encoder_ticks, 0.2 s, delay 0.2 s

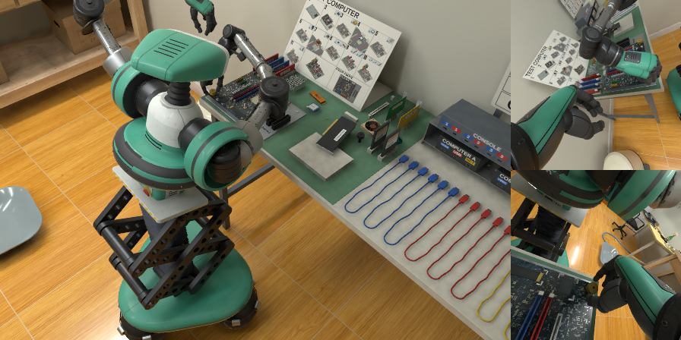R joints 110 -14 -84 64 128 -94 -85, 358 201 890, 0 0 -100, -97 23 0, 16, tips 15 25 125, 15 70 126, 7 43 74, -10 41 66, -22 39 60. L joints 28 126 -7 100 158 -70 -63, 455 365 1025, 1 0 -100, -49 87 0, 13, tips 15 -33 125, 24 -61 126, 7 -61 126, -10 -41 66, -21 -39 59. Torso joints 129. Base. Camera -416 -951 1964, 44 51 -74, 76 -65 -1
3298,1888,1089,2771,3504,977,1076,16,15,25,125,15,70,126,7,43,74,-10,41,66,-22,39,60,2365,3479,1968,3182,3843,1248,1334,13,15,-33,125,24,-61,126,7,-61,126,-10,-41,66,-21,-39,59,129,0,0,2048

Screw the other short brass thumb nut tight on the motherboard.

3303,1864,1076,2738,3510,951,1033,0,15,32,125,15,61,126,7,43,74,-10,41,65,-21,39,59,2366,3479,1968,3182,3844,1247,1334,14,15,-32,125,24,-61,126,7,-60,126,-10,-41,66,-21,-40,59,129,0,0,2048
